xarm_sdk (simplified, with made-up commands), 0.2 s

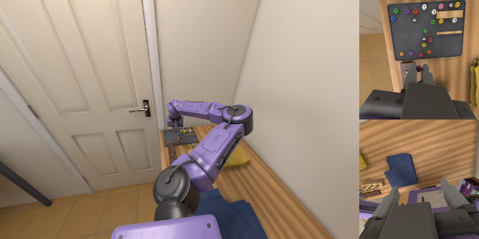R 355 46 496, 0 0 -100, 0 -100 0, 94. L 102 716 134, 5 23 -97, 99 -17 1, 14. Base. Head 84 33. Camera 59 89 636, 9 83 -55, 99 -10 0
right.set_servo_cartesian([355.3, 46.4, 496.3, 180.0, 0.1, 0.0])
right.set_gripper_position(850)
left.set_servo_cartesian([102.4, 716.2, 133.6, 179.6, -13.3, 80.2])
left.set_gripper_position(126)
base.move(0.0, 0.0, 0.0)
head.move(84.0, 33.1)

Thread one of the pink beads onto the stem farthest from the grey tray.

right.set_servo_cartesian([355.3, 46.6, 496.4, 180.0, 0.1, 0.0])
left.set_servo_cartesian([96.1, 680.0, 140.4, 180.1, -13.2, 68.5])
left.set_gripper_position(91)
